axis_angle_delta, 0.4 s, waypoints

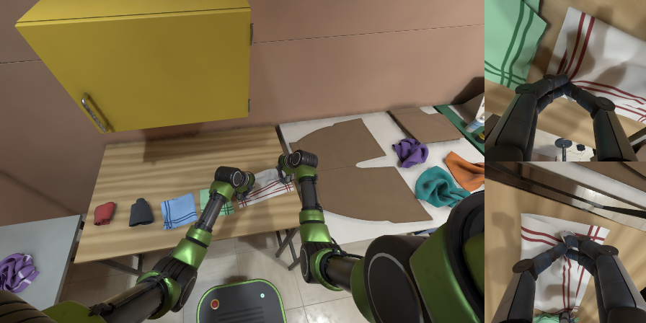R 577 -278 804, 0 0 -100, -92 -39 0, 0, tips 0 -6 142, 12 8 145, -12 7 144. L 515 -85 810, 0 0 -100, 45 -89 0, 0, tips 0 3 143, 12 -4 144, -12 -7 146. Base. Head -9 54. Camera 106 -12 1654, 57 -9 -82, -15 -99 0

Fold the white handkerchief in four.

right position: -0.2 0.0 -0.3; rotation: 0.05 0.06 -1.00 0.8; thumb: 0.0 0.5 -0.2; index: 0.0 -0.5 -0.2; middle: 0.0 -0.5 -0.2
left position: 0.0 0.0 0.0; thumb: 0.0 -0.6 -0.3; index: 0.0 0.4 -0.2; middle: 0.0 0.7 -0.3
base: 0.0 0.0 0.0
head: 0.0 -0.1
